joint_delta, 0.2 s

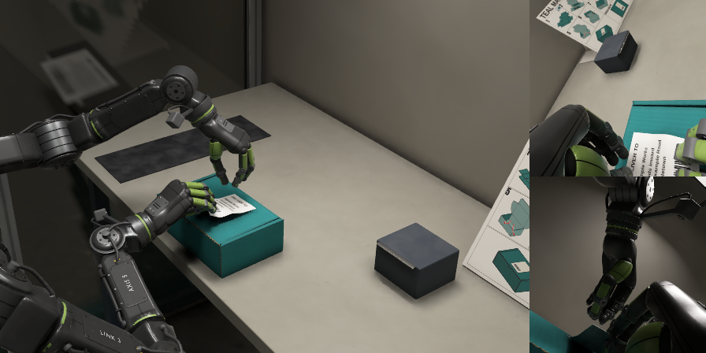R joints 44 17 -70 112 -49 -79 75, 544 -10 115, 90 -3 -43, 43 -2 90, 0, tips 15 39 124, 21 51 125, 4 52 125, -13 48 121, -27 49 109. L joints 78 8 -47 64 61 -83 -6, 617 2 137, 0 0 -100, -66 75 1, 8, tips 15 -36 125, 21 -58 125, 4 -59 125, -12 -59 122, -28 -61 110. Torso joints 293. Base. Camera -189 -1136 960, 53 68 -50, 79 -62 1

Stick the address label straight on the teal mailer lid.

R500500500501500500500500t501505498i500497499m500499499r500500500l500500500 L473487485517466528541501t500500500i500500500m500500500r500500500l500500500 B500500500
